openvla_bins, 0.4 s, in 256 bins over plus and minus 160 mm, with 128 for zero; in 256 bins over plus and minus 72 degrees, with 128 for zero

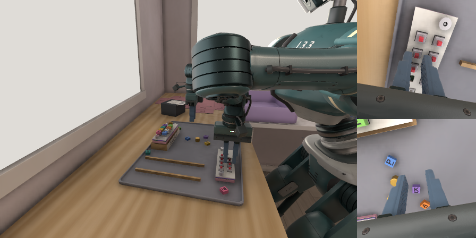R 64 -6 910, 0 94 33, 23 -32 92, 28. L 168 130 650, 1 94 33, -97 -7 22, 16. Base. Camera 390, 0 -94 -33

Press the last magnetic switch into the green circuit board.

128 128 128 128 128 128 64 146 106 168 128 138 132 51 128 128 128
